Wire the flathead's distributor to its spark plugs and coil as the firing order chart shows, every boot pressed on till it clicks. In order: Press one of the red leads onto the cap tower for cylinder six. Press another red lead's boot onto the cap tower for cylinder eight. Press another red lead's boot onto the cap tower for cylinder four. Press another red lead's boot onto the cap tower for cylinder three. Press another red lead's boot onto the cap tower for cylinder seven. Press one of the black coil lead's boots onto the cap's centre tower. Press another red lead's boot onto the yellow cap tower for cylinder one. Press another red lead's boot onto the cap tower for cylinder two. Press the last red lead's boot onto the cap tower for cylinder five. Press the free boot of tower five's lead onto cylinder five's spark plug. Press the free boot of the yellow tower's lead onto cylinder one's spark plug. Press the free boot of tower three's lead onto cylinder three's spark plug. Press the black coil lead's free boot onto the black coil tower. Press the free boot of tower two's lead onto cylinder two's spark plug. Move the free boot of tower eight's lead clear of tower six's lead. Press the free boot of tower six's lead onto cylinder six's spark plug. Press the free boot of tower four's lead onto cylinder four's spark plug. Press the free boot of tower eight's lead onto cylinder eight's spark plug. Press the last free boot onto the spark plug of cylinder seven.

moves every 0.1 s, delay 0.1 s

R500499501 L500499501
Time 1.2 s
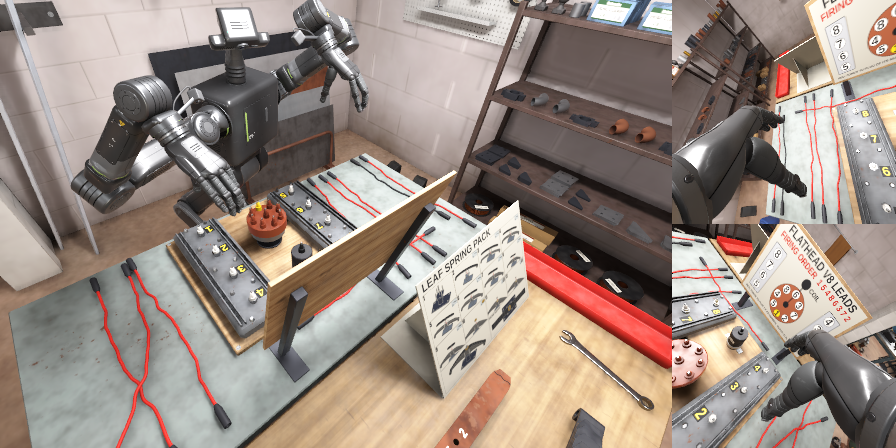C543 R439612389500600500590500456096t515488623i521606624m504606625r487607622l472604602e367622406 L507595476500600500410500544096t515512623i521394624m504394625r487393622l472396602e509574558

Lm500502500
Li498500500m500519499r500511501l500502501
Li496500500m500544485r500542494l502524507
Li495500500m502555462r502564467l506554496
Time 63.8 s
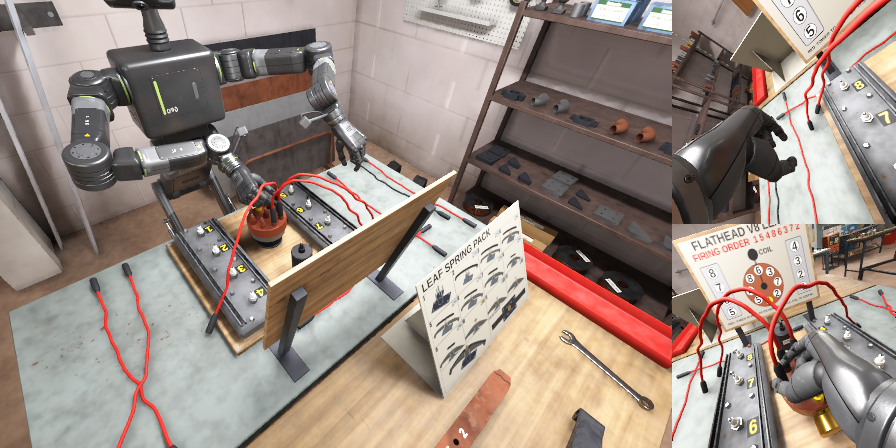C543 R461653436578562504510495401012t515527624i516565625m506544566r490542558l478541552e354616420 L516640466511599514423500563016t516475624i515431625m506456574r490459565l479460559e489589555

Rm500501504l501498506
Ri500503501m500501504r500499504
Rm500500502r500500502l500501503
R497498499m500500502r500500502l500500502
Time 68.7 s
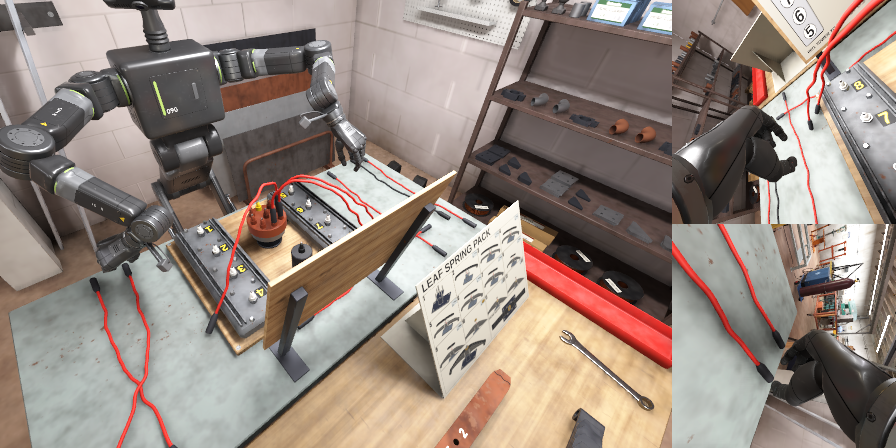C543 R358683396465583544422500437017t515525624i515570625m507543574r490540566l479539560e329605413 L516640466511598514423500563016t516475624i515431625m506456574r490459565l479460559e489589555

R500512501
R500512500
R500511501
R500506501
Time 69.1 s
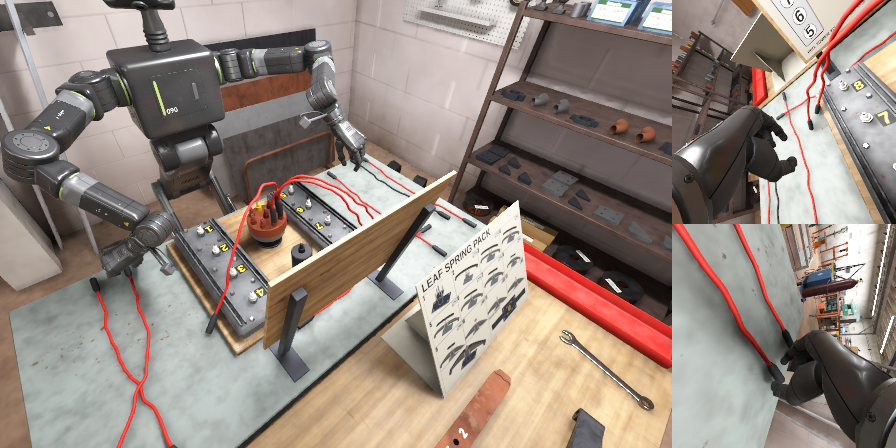C543 R358688396465583543423500437017t515525624i515570625m507543574r490540566l479539560e330608413 L516640466511598514423500563016t516475624i515431625m506456574r490459565l479460559e489589555

hold
hold
R499499501t500501500i500497500
Rt500504500i500495500
Ri500495500
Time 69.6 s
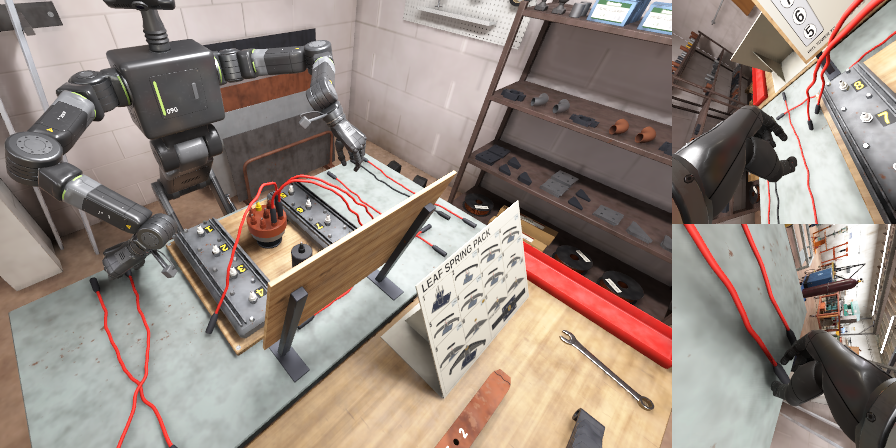C543 R358689397465583543423500437016t515525624i515569626m507543574r490540566l479539560e330608413 L516640466511598514423500563016t516475624i515431625m506456574r490459565l479460559e489589555

hold
Rt501506499i501492498m500500499r500500499l500500499
Rt500500501i500499500m499500500r499500500
Rt500503499i500495499
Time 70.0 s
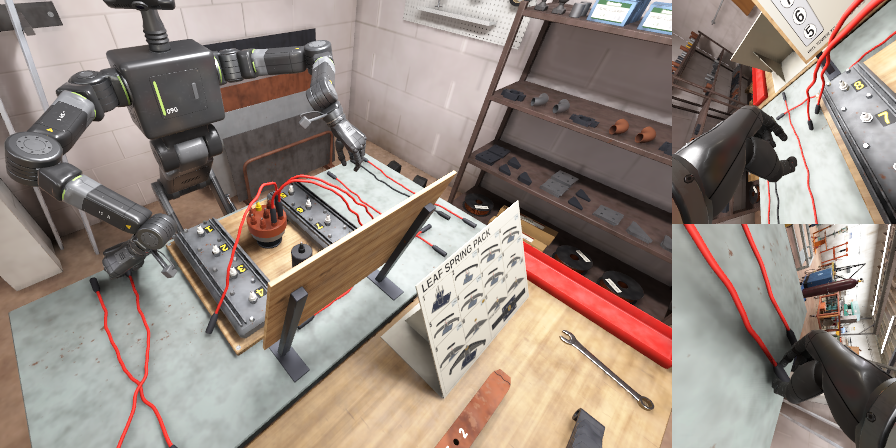C543 R358689397465583543423500437007t516530624i516562625m507543574r490540566l479539559e330608413 L516640466511598514423500563016t516475624i515431625m506456574r490459565l479460559e489589555

Rt501514495i502485495m500500498r500500498l500501498
Rt503529488i505471487m500500497r500500497l501500497
Rt504533485i507468483m500500497l501501497
Rm500500497r500500497l501501498
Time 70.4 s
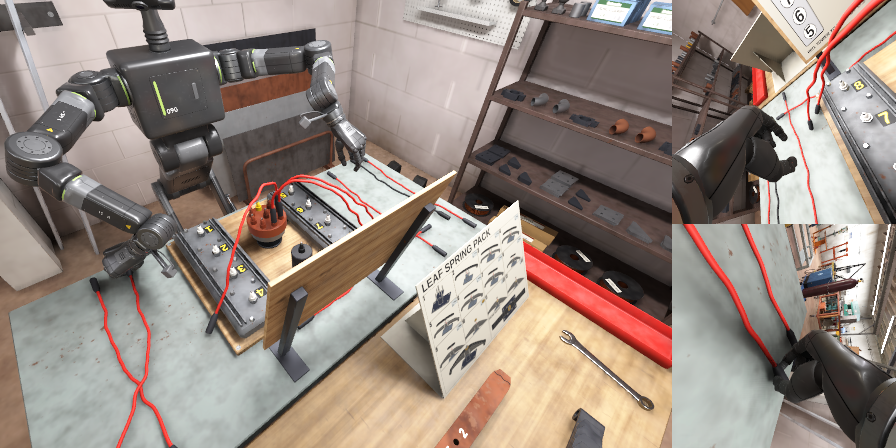C543 R358689397465583543423500437003t515533623i516558624m506543571r490540563l479539557e330608413 L516640466511598514423500563016t516475624i515431625m506456574r490459565l479460559e489589555

Rt504532485i506469483m500500497r500500497l501501498
Rm500500497l500500498
Rm500500497r500500497l500500498
R499498501e502496500
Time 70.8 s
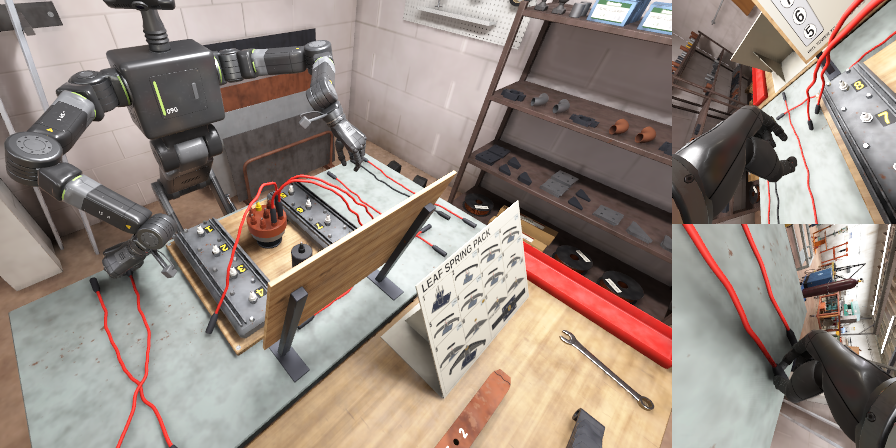C543 R358689397465583543423500437002t515534623i516558624m506544568r490540560l479540554e330608413 L516640466511598514423500563016t516475624i515431625m506456574r490459565l479460559e489589555

R499491501m500500497r500501497l500501498
R500484500
R500482500m500500497l500501498
R500483501
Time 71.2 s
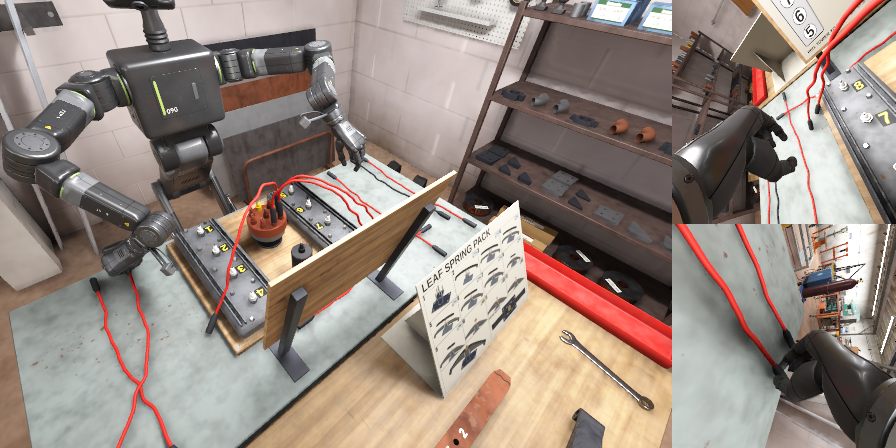C543 R358685396465583543423500437002t515534623i516558624m506544565r490541557l478541552e329605413 L516640466511598514423500563016t516475624i515431625m506456574r490459565l479460559e489588555

R499489502m500501498r500501499
R499494501
hold
Rt505532485r500501499
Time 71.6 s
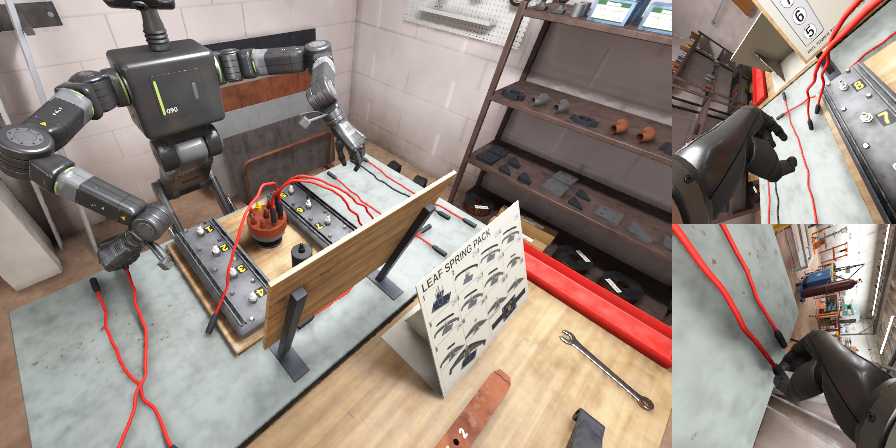C543 R358682397465583543423500437003t515534623i516558624m506545563r490542557l478542551e328604413 L516640466511598514423500563016t516475624i515431625m506456574r490459565l479460559e489588555

hold
hold
hold
hold
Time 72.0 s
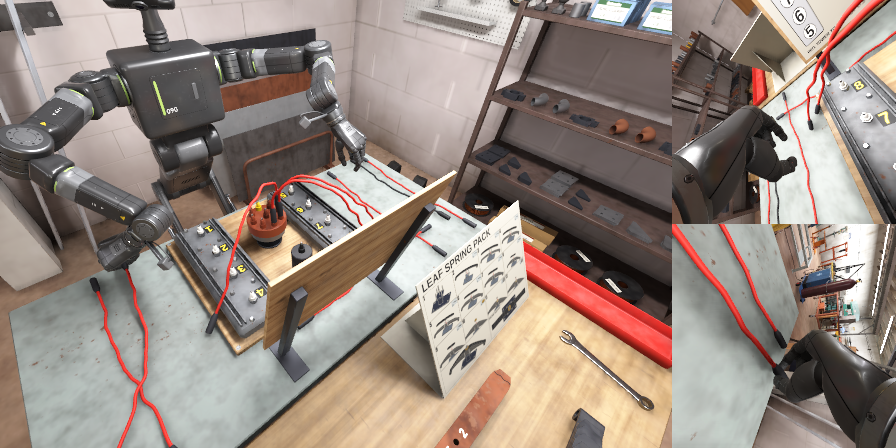C543 R358682397465583543423500437003t515534623i516558624m506545563r490542556l478542551e328604413 L516640466511598514423500563016t516475624i515431625m506456574r490459565l479460559e489588555

hold
R500498501500500499500
R501492503501499496500
R503483506504499492500
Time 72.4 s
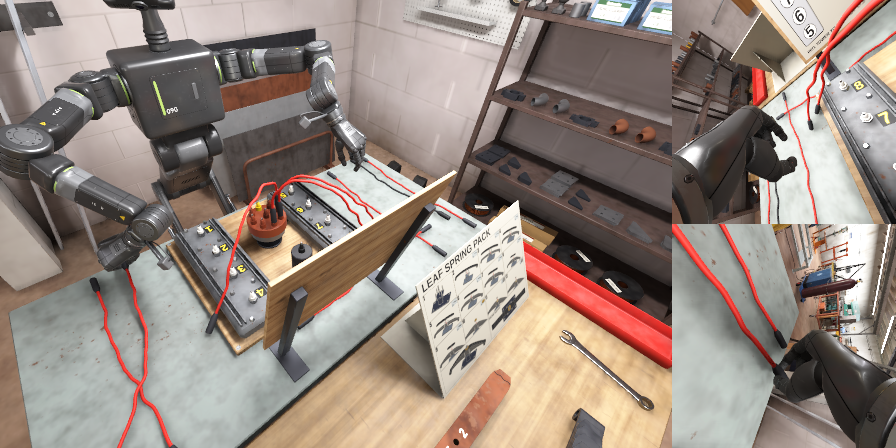C543 R358681397466584543423502436003t515534623i516558624m506545563r490542556l478542551e327603412 L516640466511598514423500563016t516475624i515431625m506456574r490459565l479460559e489589555

R505473510507498488500
R506466513509497484500
R507463514509497483500
R507462514510497482500e471484504
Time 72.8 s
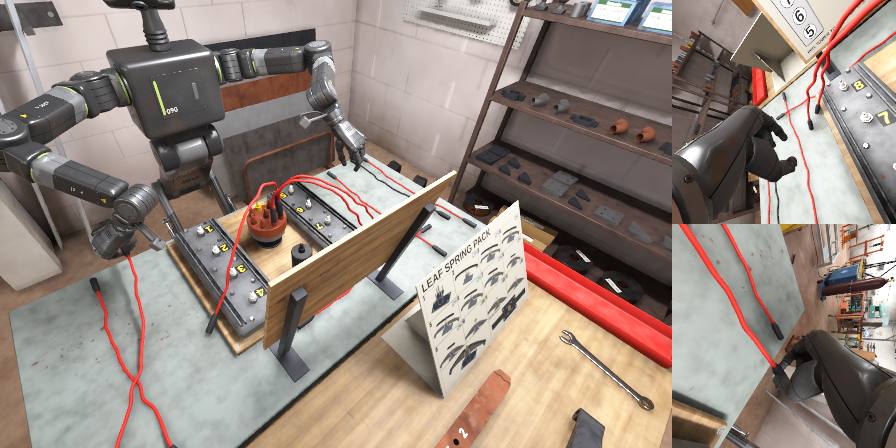C543 R362668402482584552428524435003t516534623i516558624m506545563r490542556l478542551e316597413 L516640466511598514423500563016t516475624i515431625m506456574r490459565l479460559e489588555

R508463514510497482500e474487504
R508463514510497482500e475489506
R508464514510497483500
R507463514510496483500
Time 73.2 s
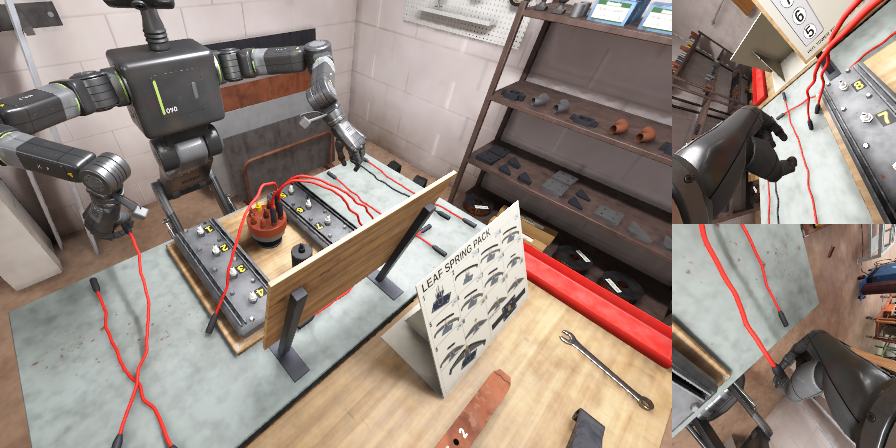C543 R366653408500578563440550438003t516534623i516558624m506545563r490542556l478542551e305592415 L516640466511598514423499563016t516475624i515431625m506456574r490459565l479460559e489589555

R508462514510496482500
R508464514510497482500
R508464514510497482500
R508464514510497482500
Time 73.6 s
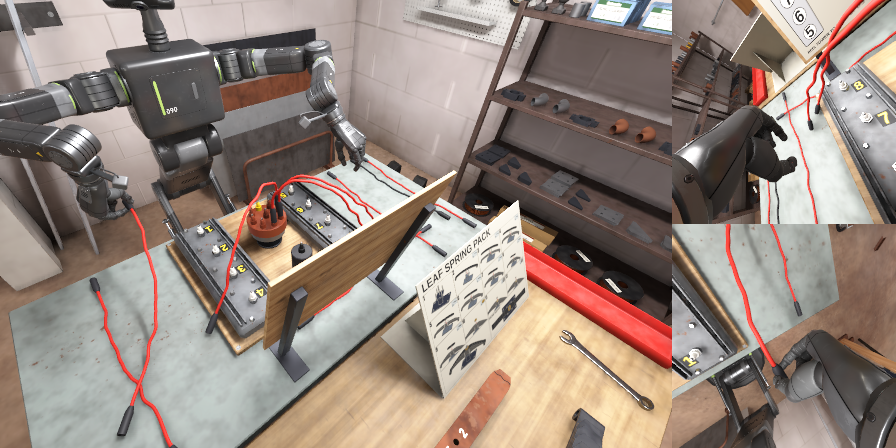C543 R370638414515566573459572444003t516534623i516558624m506545563r490542556l478542551e297591418 L516640466511598514423500563016t516475624i515431625m506456574r490459565l479460559e489588555

R508464514510497482500
R509465514510497483500
R512465515508497482500
R516468515505498481500e492496504
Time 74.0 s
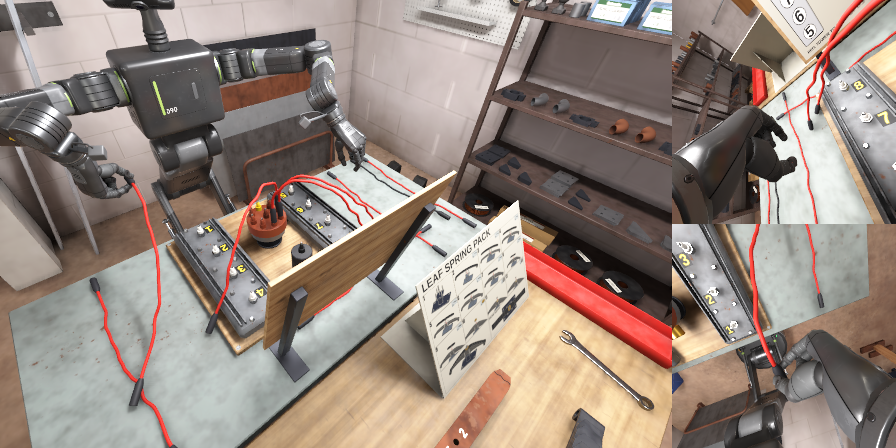C543 R374623420527550582482586453003t517534623i516558624m506545563r490542556l478542551e293591419 L516640466511598514423500563016t516475624i515431625m506456574r490459565l479460559e489589555

R523475514500499481500
R529481512495501482500
R532491510489503484500
R533500508485505487500
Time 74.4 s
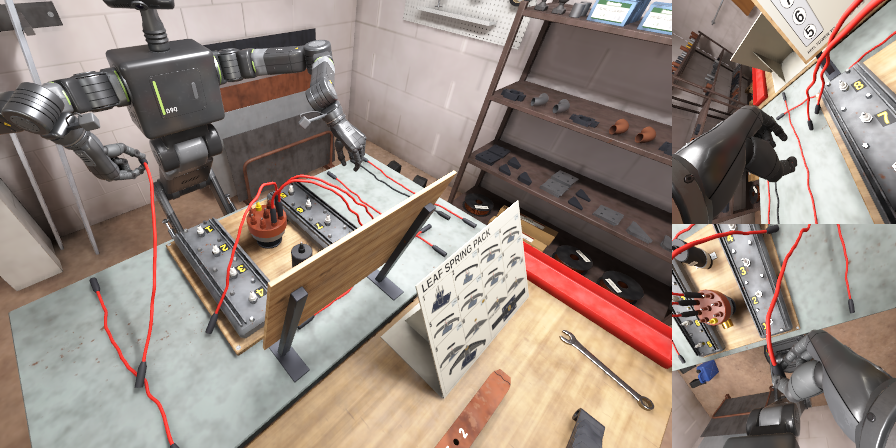C543 R386615424539547579503585448003t517534623i516558624m506545563r490542556l478542551e292590420 L516640466511598514423500563016t516475624i515431625m506456574r490459565l479460559e489588555

R533506506483506490500
R533510505482507492500
R532511504482507493500
R532512504481507492500
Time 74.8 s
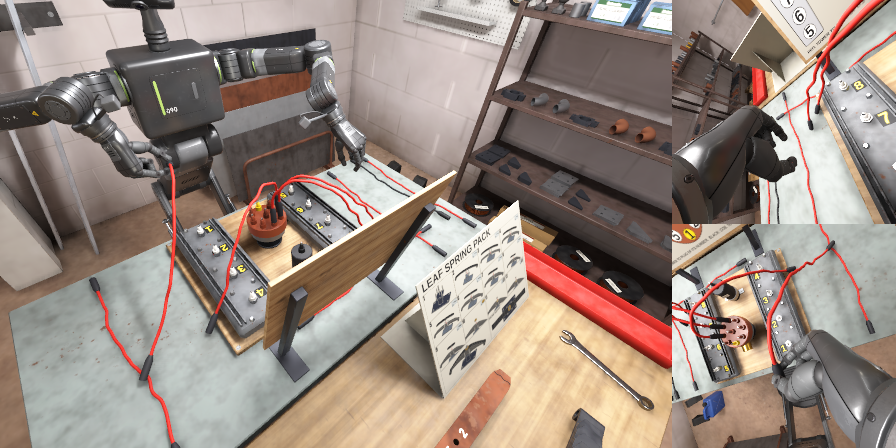C543 R400619426552559562508569428003t519534623i516559624m506545563r490542556l478542551e295589418 L516640466511598514423500563016t516475624i515431625m506456574r490459565l479460559e489588555

R531512503481507492500t500531485
R531512504482508492500e521493495
R532512504482508493500e526494493
R532512505481507493500t501530486i506471484e533496493
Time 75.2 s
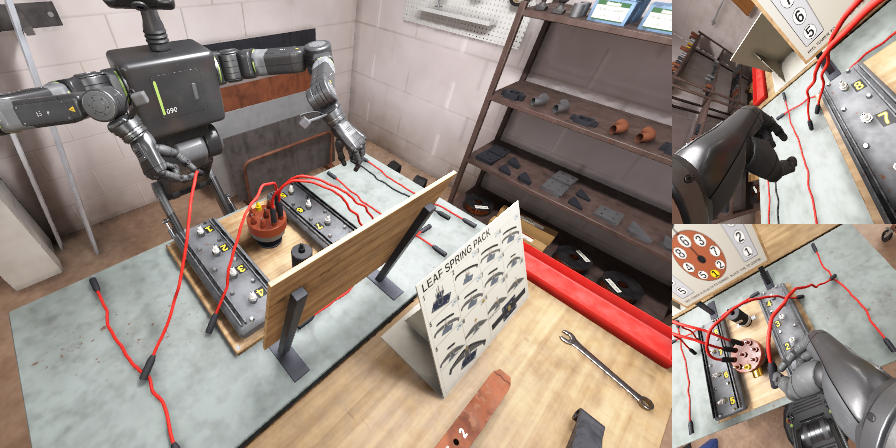C543 R414625426564566540506548412000t518542621i517550621m506545563r490542556l478542551e304588416 L516640466511598514423500563016t516475624i515431625m506456574r490459565l479460559e489589555

R532512505481507492500t501525487i505476486
R531514504482507492500t497494504i498509504m500499512r500498510l501498509
R531513503482507492500t497497503i499505503
R530514502482507493500t497498503i499503503
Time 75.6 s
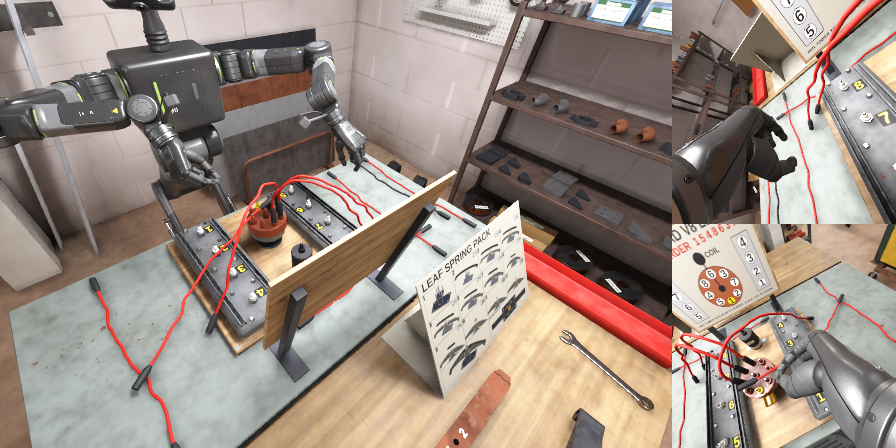C543 R428630427574565517502523403000t516540623i516555625m506543572r490540563l479539558e320589414 L516640466511598514423500563016t516475624i515431625m506456574r490459565l479460559e489589555

R526513500483507493500t499503501i500498501e541518498 Le500500501
R514508499i501496500e523515499
R503502499t500506498i501493498
Rt502520492i504479491m500500497r500500498l500500498
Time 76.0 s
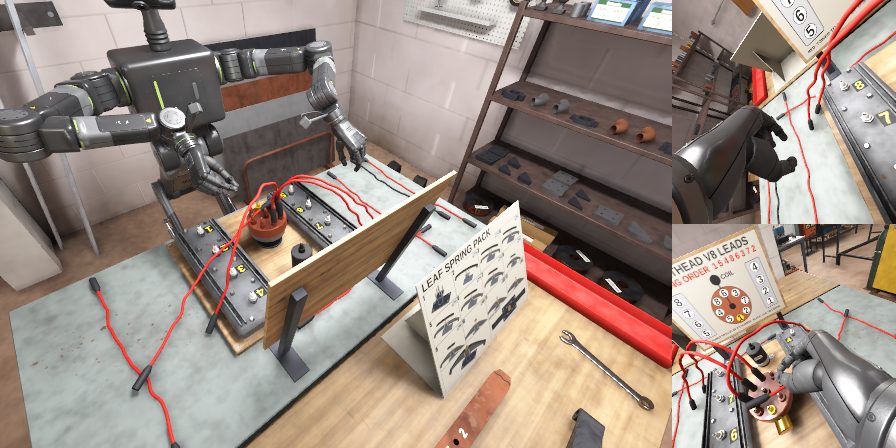C543 R435634426578562503497509400000t515541624i517554626m506544574r490540566l479539560e330594413 L517641466511599514423499563016t516475624i515431625m506456574r490459565l479460559e489589555

Rt503524489i505476488r500500497
R497499499502501500500t503519491i504480490r500500498 L499499500
R495499497507503500500t501504497i501496497m500500501r499500500
R491498494512505501500t500486500i499513501m500500502r500500502l500500501
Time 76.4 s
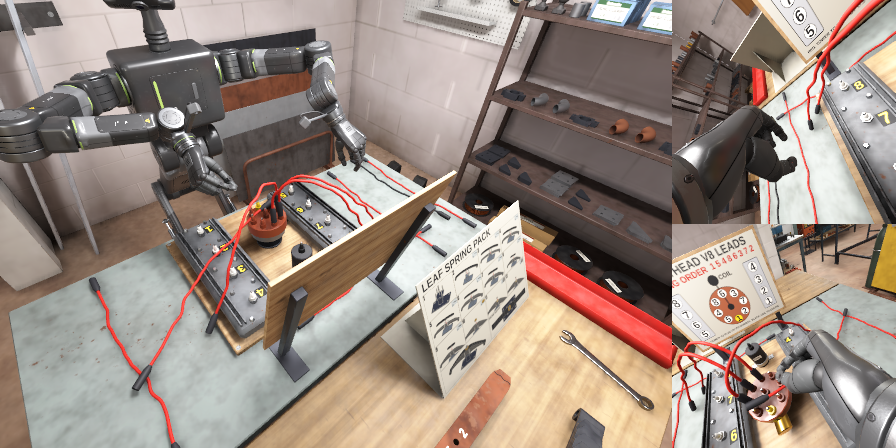C543 R434634425578562504495513401000t515543623i517552625m506544572r490540564l479539558e329594413 L516640466511599514423500563016t516475624i515431625m506456574r490459565l479460559e489589555

R487497492515506501500t500480500i498519501m500500503
R485496491517507501500t500482501r500500502
R485496491519508501500
R485496490519508501500
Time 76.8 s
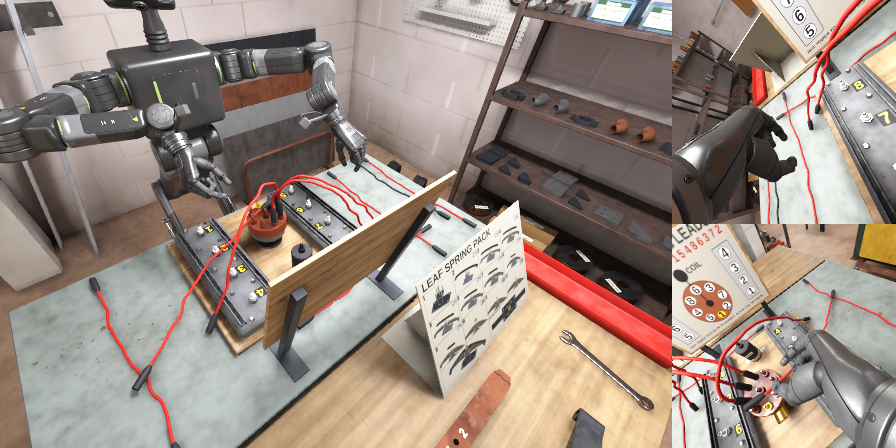C543 R429633422578562511485536408018t515524624i515570626m506544575r490540566l478540559e323594413 L516640466511599514423500563016t516475624i515431625m506456574r490459565l479460559e489589555

R486497490518508501500e485497501 L499499501e500501499
R487498492518508502500
R487499493518508502500t500501500
R488500493519508501500
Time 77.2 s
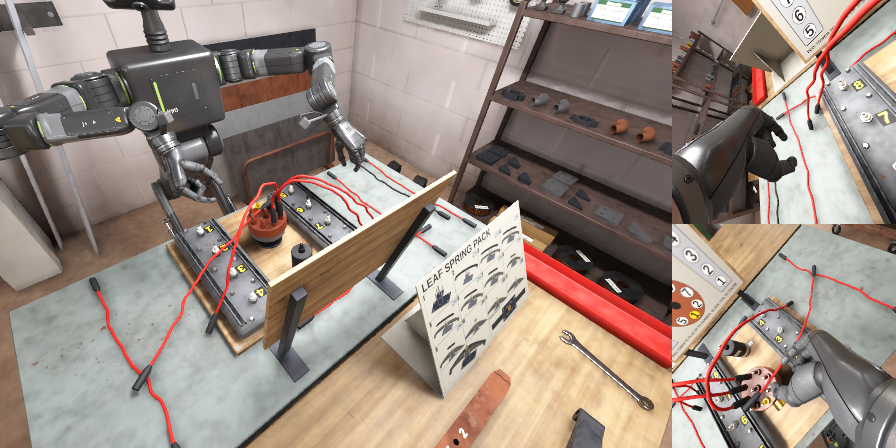C543 R424632418578559518474558423019t515523624i515571626m506544575r490540566l478540559e317593413 L516640466511599514423500563016t516475624i515431625m506456574r490459565l479460559e489589555

R490502494519507501500
R491503496518507501500
R492505498518508502500
R494507499518508502500
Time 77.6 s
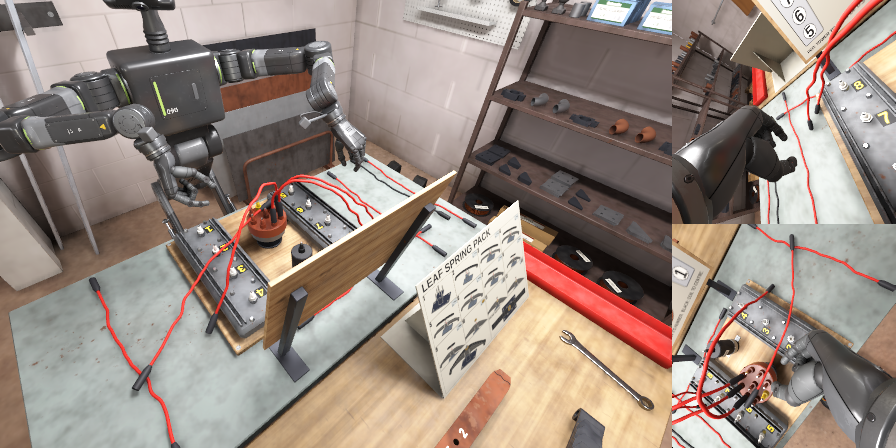C543 R420634416580555525465575445018t515524624i515571626m506544575r490540566l478540559e313595413 L516640466511598514423500563016t516475624i515431625m506456574r490459565l479460559e489589555

R496509500518508501500
R497510501518508501500
R497511502518508501500
R498513503519507501500e499506500
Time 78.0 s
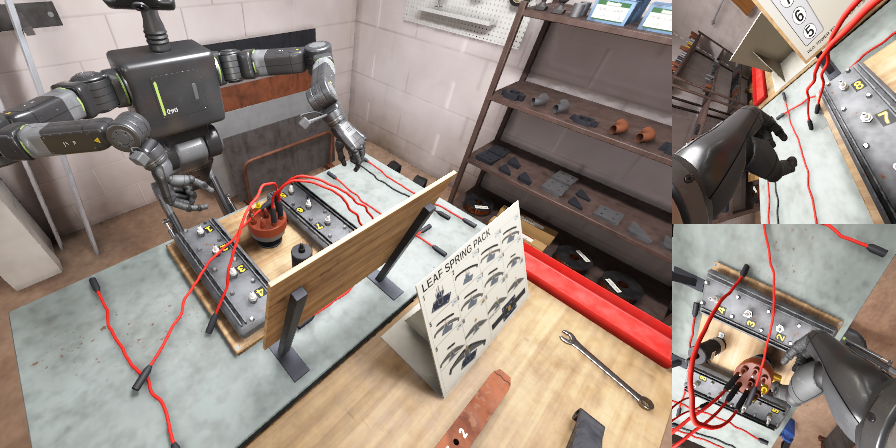C543 R419638416582550529458586471018t515524624i515571626m506544575r490540566l478540559e313599413 L516640466511599514423500563016t516475624i515431625m506456574r490459565l479460559e489589555

R500514504519508501500e500507500
R501514505518508501500
R502516506518508501500
R502515505518507501500
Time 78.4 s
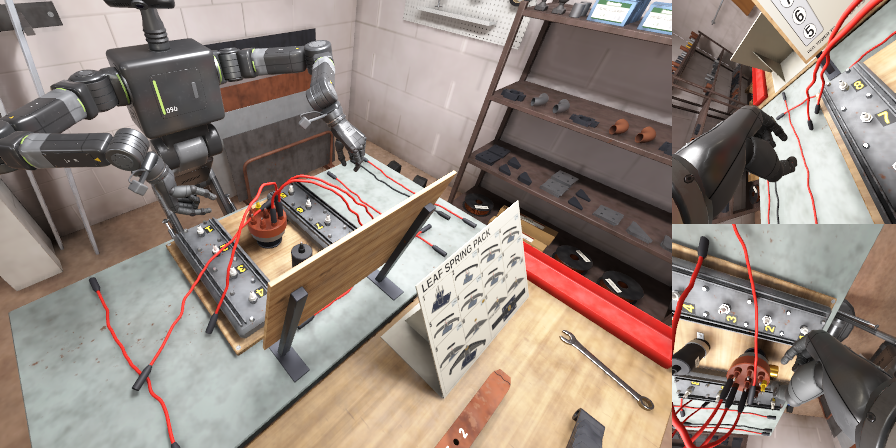C543 R420644418585543532455589499018t515524624i515571626m506544575r490540566l478540559e313603413 L516640466511598514423500563016t516475624i515431625m506456574r490459565l479460559e489589555

R503514505518508501500
R503514504519508501500
R504514504518508501500
R505513502518507501500
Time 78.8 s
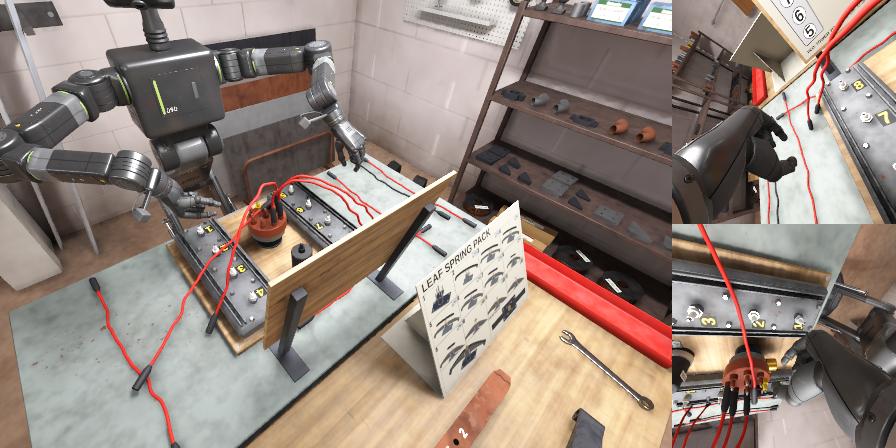C543 R421650420588536532455585528018t515524624i515571626m506544575r490540566l478540559e315608413 L516640466511598514423500563016t516475624i515431625m506456574r490459565l479460559e489589555

R507512501519508501500
R508512499518508501500
R510512499518508501500
R511511497515506501500
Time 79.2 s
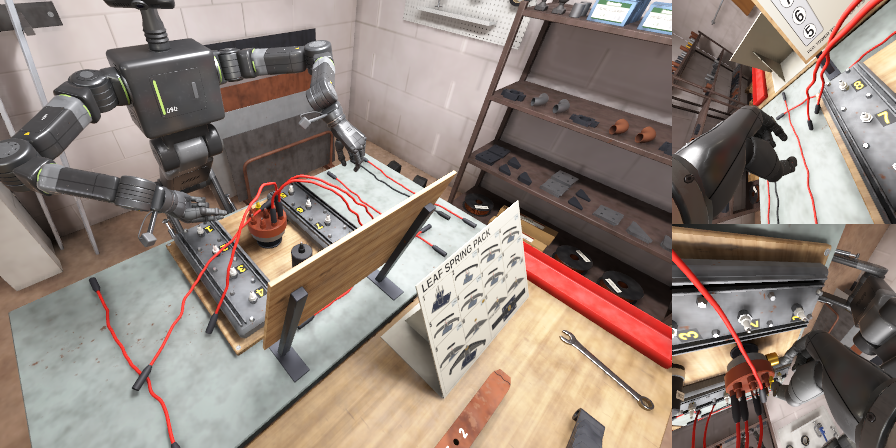C543 R425656419591529531458573554018t515524624i515571626m506544575r490540566l478540559e319615414 L516640466511598514423500563016t516475624i515431625m506456574r490459565l479460559e489589555

R512511497511505500500
R509508498506503500500
R505504499503501500500
R502501500
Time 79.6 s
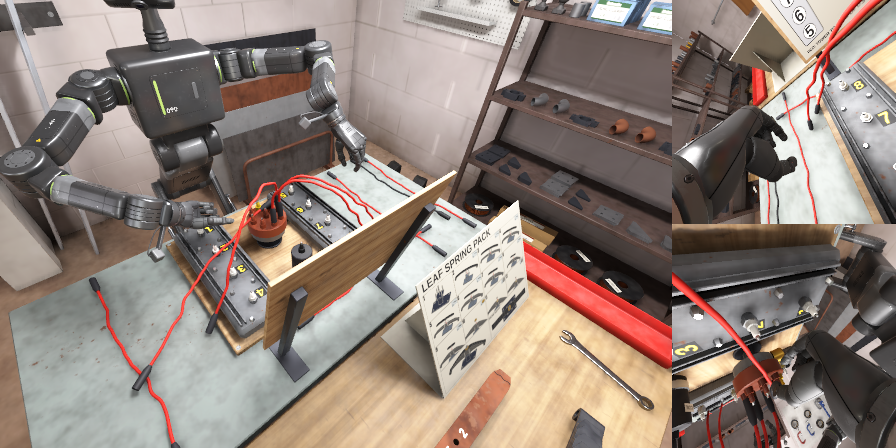C543 R429659418592526530460566564018t515524624i515571626m506544575r490540566l478540559e323619414 L516640466511598514423500563016t516475624i515431625m506456574r490459565l479460559e489589555

hold
hold
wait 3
R503502499
R507506498
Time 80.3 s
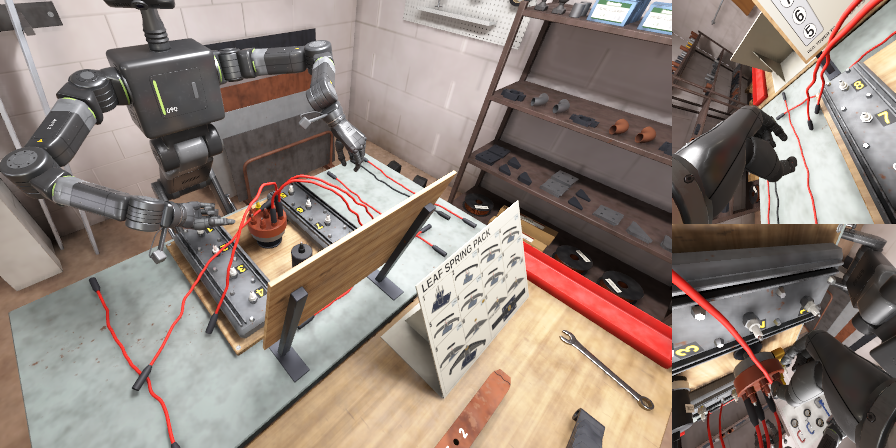C543 R430660418592526530460566564018t515524624i515571626m506544575r490540566l478540559e324619414 L516640466511598514423500563016t516475624i515431625m506456574r490459565l479460559e489589555

R509508498
R510508498
R509508498500501500500
R508507498
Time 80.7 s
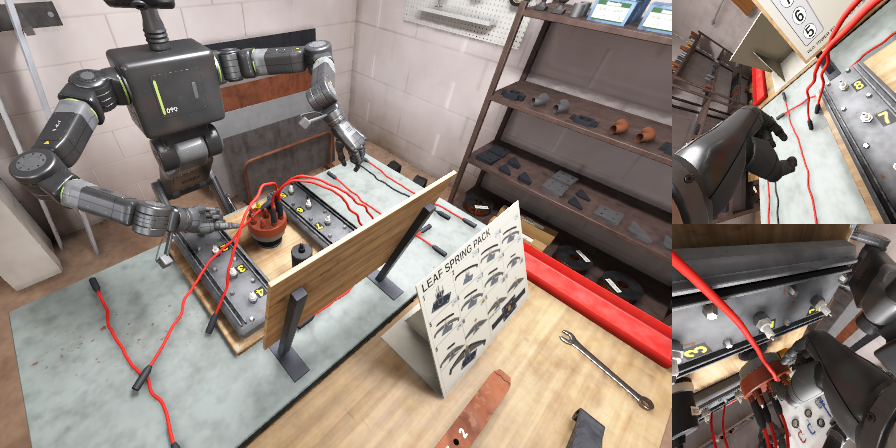C543 R434663417592526530460566564018t515524624i515571626m506544575r490540566l478540559e329621415 L516640466511598514423500563016t516475624i515431625m506456574r490459565l479460559e489589555

hold
R501500500
hold
Rt500504500i500495500
hold
